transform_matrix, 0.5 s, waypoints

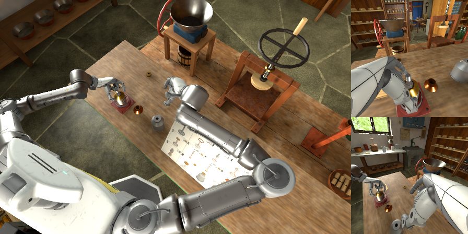R 562 -50 342, -21 45 -87, 90 43 0, 42, tips 12 11 131, 16 91 132, 7 47 80, -11 43 71. L 566 258 103, -12 -49 -86, -98 21 2, 40, tips 13 -12 130, 16 -89 130, 7 -47 72, -11 -46 64. Base. Camera 155 -298 1155, 37 18 -91, 44 -90 0
right matrix: -0.367 0.905 -0.215 0.562 0.785 0.425 0.451 -0.050 0.499 -0.003 -0.866 0.342; gripper: 0.042; thumb: 0.012 0.011 0.131; index: 0.016 0.091 0.132; middle: 0.007 0.047 0.080; ring: -0.011 0.043 0.071
left matrix: -0.174 -0.977 -0.122 0.566 -0.847 0.212 -0.487 0.258 0.502 0.019 -0.865 0.103; gripper: 0.040; thumb: 0.013 -0.012 0.130; index: 0.016 -0.089 0.130; middle: 0.007 -0.047 0.072; ring: -0.011 -0.046 0.064
base: 0.000 0.000 0.000

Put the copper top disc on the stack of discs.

right index: 0.017 0.090 0.132; middle: 0.007 0.047 0.079
left matrix: -0.309 -0.926 -0.218 0.577 -0.805 0.377 -0.458 0.261 0.506 0.034 -0.862 0.178; gripper: 0.033; thumb: 0.014 -0.017 0.124; index: 0.016 -0.086 0.127; middle: 0.007 -0.047 0.080; ring: -0.011 -0.044 0.071
